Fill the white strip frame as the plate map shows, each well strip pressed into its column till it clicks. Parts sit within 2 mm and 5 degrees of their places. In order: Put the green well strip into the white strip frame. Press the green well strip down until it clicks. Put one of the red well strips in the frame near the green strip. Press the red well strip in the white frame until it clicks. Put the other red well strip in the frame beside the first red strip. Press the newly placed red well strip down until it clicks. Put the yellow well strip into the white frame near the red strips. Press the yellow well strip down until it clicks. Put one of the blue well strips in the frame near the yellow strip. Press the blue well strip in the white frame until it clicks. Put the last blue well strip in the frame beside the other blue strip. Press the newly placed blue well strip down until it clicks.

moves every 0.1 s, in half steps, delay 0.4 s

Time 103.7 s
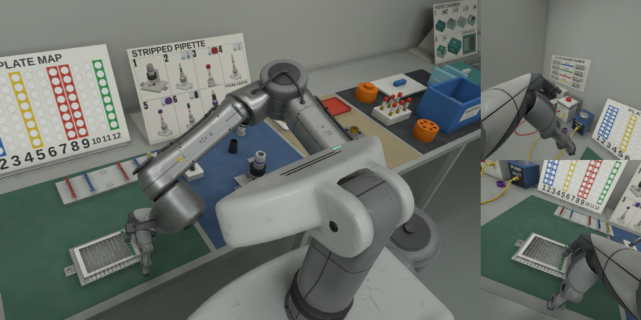C540 R458679371481595474451514586064t510496634i516606636m507547580r489543571e532596422 L392592342472562574595531509104t509510633i525388635m506387635r489387631e396590231

hold
hold
hold
hold
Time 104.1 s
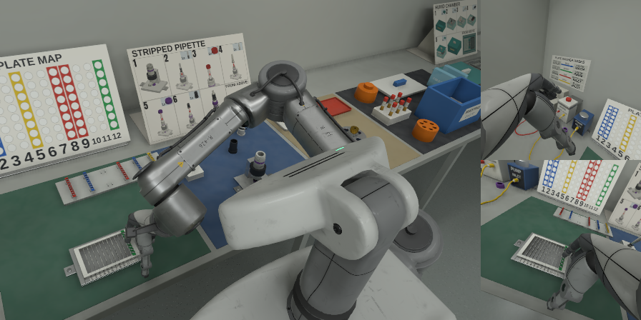C540 R458680371480595477451511587064t510496634i516606636m507547580r489543571e531597422 L392592341472562574595531509104t509510633i525388635m506387635r489387631e396590231

R499518496
R497520497i502502500
R496522495
R495522495
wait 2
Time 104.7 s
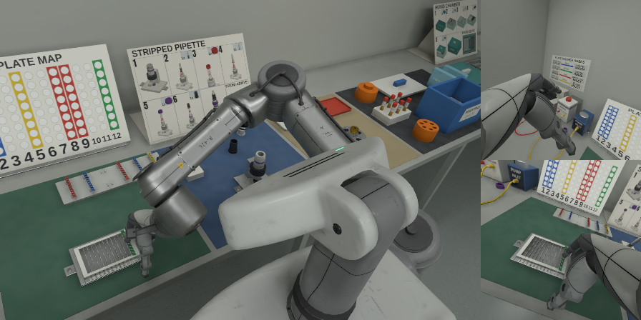C540 R458680371480595477451510587064t510496634i515605636m507547580r489543571e531597422 L392592341472562574595531509104t509510633i525388635m506387635r489387631e396590231

Ri504503499
Ri505503499
R499518498
R504504499i505503500
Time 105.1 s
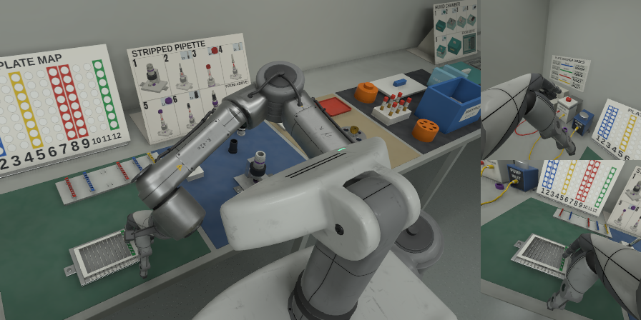C540 R457680370479595478452509587064t510496634i514605636m507547580r489543571e529597421 L392592341472562574594531509104t509510633i525388635m506387635r489387631e396590231

R506488500i505503500
R505466503
R501450512i500500501
R492454540499498502500i497499501
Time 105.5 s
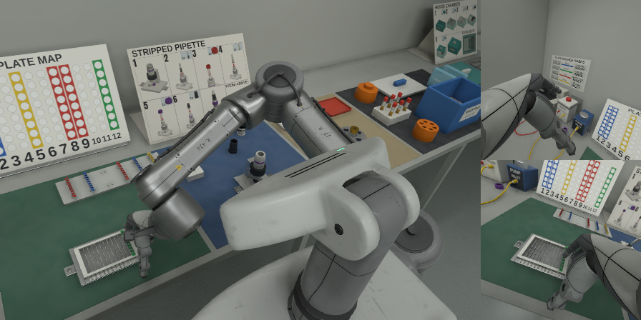C540 R457680371479596479452509587064t510496634i515605635m507547580r489543571e529597421 L392592341472562574595531509104t509510633i525388635m506387635r489387631e396590231

R480468570499498504500i497498501
R471482597500500506500i498498500
R468492609500500508500
R467496611503500510500e545514519
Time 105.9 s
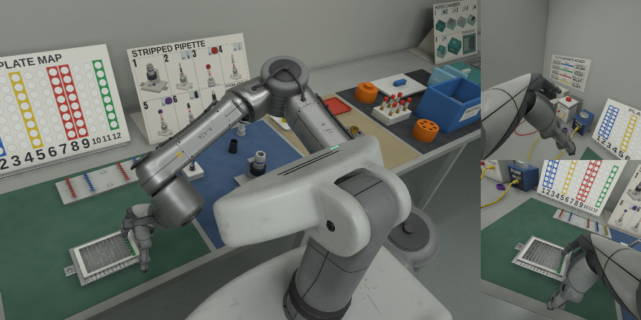C540 R457675372482595475451514586066t510496634i519608635m507547580r489543571e533593422 L391593342472562574595531509104t509510633i525388635m506387635r489387631e396590231

R467498611503500512500e537514514
R468498613503500512500e529522513
R467498611503500512500
R468500613503500512500
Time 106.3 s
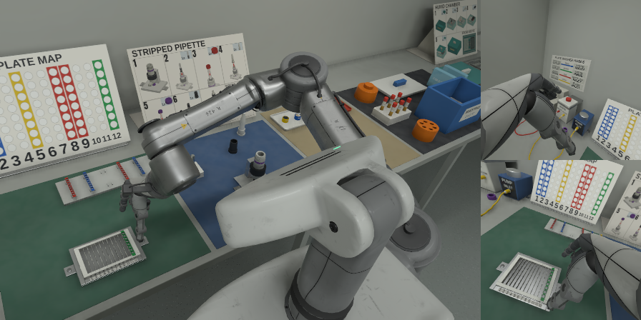C540 R451670389478594474450512586064t510496634i517606636m507547580r489543571e544593426 L392592342472562574595531509104t509510633i525388635m506387635r489387631e396590230

R467502611503500512500
R470504606503500510500
R470506598503502510500
R474512584
